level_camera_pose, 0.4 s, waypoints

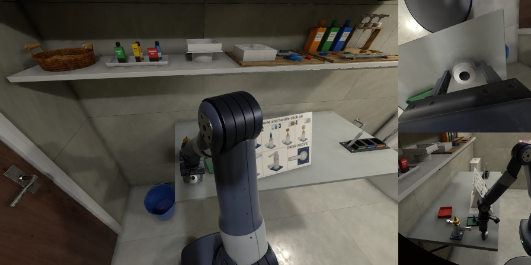R -30 650 393, 1 100 -1, -99 1 -13, 70. Base. Head -12 40. Camera 667, 0 65 76, 100 0 0
R493662348501600499401501487070 B500500500 E500500

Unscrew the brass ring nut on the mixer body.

R492646349501600499400501491070 E499500
